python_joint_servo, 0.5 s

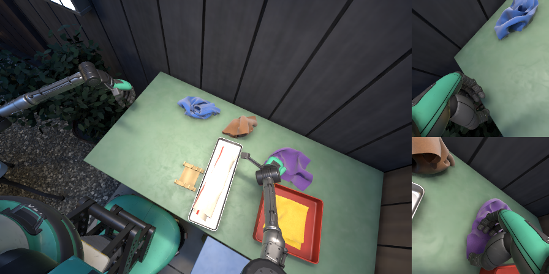R joints 76 61 -104 70 55 -32 52, 569 -476 778, -3 -7 -100, 96 -30 -1, 50, tips 15 14 125, 20 79 125, 4 79 125, -13 80 121, -28 82 110. L joints 46 41 -47 90 45 -73 24, 548 211 845, -21 4 -98, -96 17 22, 23, tips 15 -28 124, 21 -65 125, 4 -65 125, -13 -66 122, -28 -68 109. Torso joints 286. Base. Camera 238 -305 1560, 41 15 -90, 45 -89 5
right.servo_j([1.332, 1.062, -1.822, 1.214, 0.959, -0.555, 0.915])
right.gripper.move(0.050)
right.move_thumb(0.015, 0.014, 0.125)
right.move_index(0.020, 0.079, 0.125)
right.move_middle(0.004, 0.079, 0.125)
right.move_ring(-0.013, 0.080, 0.121)
right.move_little(-0.028, 0.082, 0.110)
left.servo_j([0.803, 0.714, -0.813, 1.568, 0.791, -1.272, 0.420])
left.gripper.move(0.023)
left.move_thumb(0.015, -0.028, 0.124)
left.move_index(0.021, -0.065, 0.125)
left.move_middle(0.004, -0.065, 0.125)
left.move_ring(-0.013, -0.066, 0.122)
left.move_little(-0.028, -0.068, 0.109)
torso.move(0.286)
base.move(0.000, 0.000, 0.000)

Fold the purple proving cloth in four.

right.servo_j([1.319, 1.048, -1.822, 1.191, 0.963, -0.542, 0.913])
right.move_index(0.022, 0.081, 0.126)
right.move_middle(0.004, 0.080, 0.125)
left.servo_j([0.806, 0.710, -0.814, 1.564, 0.790, -1.273, 0.419])
left.gripper.move(0.022)
left.move_thumb(0.015, -0.027, 0.125)
left.move_middle(0.004, -0.066, 0.125)
left.move_little(-0.027, -0.069, 0.110)
